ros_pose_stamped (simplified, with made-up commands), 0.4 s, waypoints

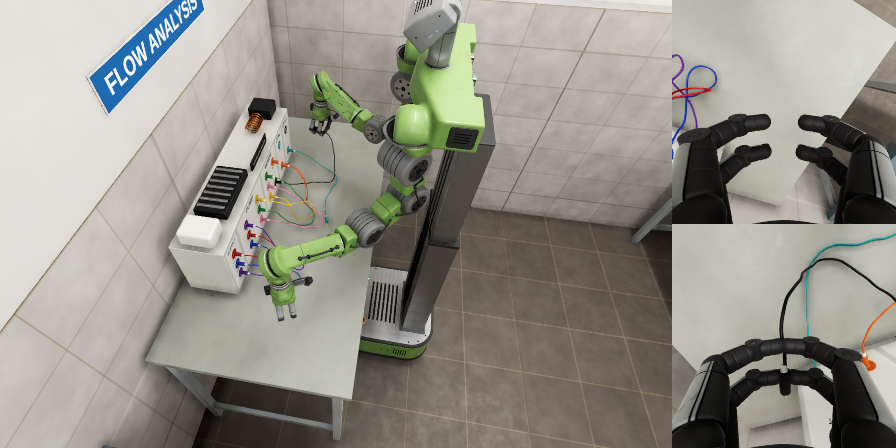R 448 -398 171, 3 -2 -100, 36 93 0, 0, tips 18 -6 131, 18 4 131, -18 11 129, -18 -11 129. L 374 497 193, 0 -1 -100, -40 92 -1, 26, tips 18 21 131, 18 -21 130, -18 -21 131, -18 21 131. Base. Camera 125 1012 1284, 11 -62 -78, -98 -18 0
right_pose: {position: {x: 0.4481, y: -0.3983, z: 0.1707}, orientation: {x: 0.181, y: 0.983, z: -0.005, w: 0.018}}
right_gripper: {position: 0.0000}
right_thumb: {thumb_x: 0.0184, thumb_y: -0.0058, thumb_z: 0.1309}
right_index: {index_x: 0.0184, index_y: 0.0041, index_z: 0.1311}
right_middle: {middle_x: -0.0184, middle_y: 0.0109, middle_z: 0.1288}
right_ring: {ring_x: -0.0184, ring_y: -0.0108, ring_z: 0.1290}
left_pose: {position: {x: 0.3740, y: 0.4970, z: 0.1932}, orientation: {x: -0.203, y: 0.979, z: -0.003, w: 0.000}}
left_gripper: {position: 0.0261}
left_thumb: {thumb_x: 0.0185, thumb_y: 0.0211, thumb_z: 0.1310}
left_index: {index_x: 0.0184, index_y: -0.0210, index_z: 0.1303}
left_middle: {middle_x: -0.0184, middle_y: -0.0210, middle_z: 0.1310}
left_ring: {ring_x: -0.0184, ring_y: 0.0211, ring_z: 0.1307}
base: {forward: 0.0000, left: 0.0000, turn_left: 0.000}

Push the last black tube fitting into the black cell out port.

right_pose: {position: {x: 0.5210, y: -0.3719, z: 0.1730}, orientation: {x: -0.003, y: 1.000, z: 0.000, w: 0.026}}
right_thumb: {thumb_x: 0.0184, thumb_y: 0.0200, thumb_z: 0.1051}
right_index: {index_x: 0.0184, index_y: -0.0334, index_z: 0.0888}
right_middle: {middle_x: -0.0184, middle_y: -0.0260, middle_z: 0.0937}
right_ring: {ring_x: -0.0184, ring_y: 0.0263, ring_z: 0.0943}
left_pose: {position: {x: 0.3745, y: 0.4967, z: 0.1932}, orientation: {x: -0.203, y: 0.979, z: -0.003, w: 0.000}}
left_gripper: {position: 0.0260}
left_thumb: {thumb_x: 0.0185, thumb_y: 0.0210, thumb_z: 0.1310}
left_index: {index_x: 0.0184, index_y: -0.0215, index_z: 0.1304}
left_middle: {middle_x: -0.0184, middle_y: -0.0214, middle_z: 0.1310}
left_ring: {ring_x: -0.0184, ring_y: 0.0214, ring_z: 0.1306}
base: {forward: 0.0001, left: 0.0000, turn_left: 0.000}
